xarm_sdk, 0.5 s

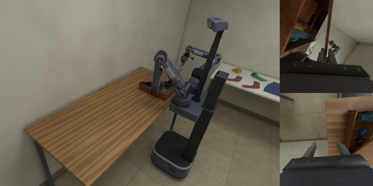R 334 -474 202, 14 0 -99, -1 100 0, 69. L 325 58 205, 17 -98 -8, 43 0 90, 13. Base. Camera -248 1440 1006, 42 -72 -55, -82 -56 11
right.set_servo_cartesian([334.2, -474.0, 202.0, 179.9, 8.2, -179.4])
right.set_gripper_position(536)
left.set_servo_cartesian([325.0, 57.7, 205.4, 95.0, 24.9, 11.8])
left.set_gripper_position(102)
base.move(0.0, 0.0, 0.0)

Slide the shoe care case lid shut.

right.set_servo_cartesian([333.9, -474.1, 202.0, 179.9, 8.2, -179.4])
left.set_servo_cartesian([308.3, 57.4, 160.1, 93.0, 14.9, 11.3])
left.set_gripper_position(100)
base.move(0.0, -0.1, 0.0)
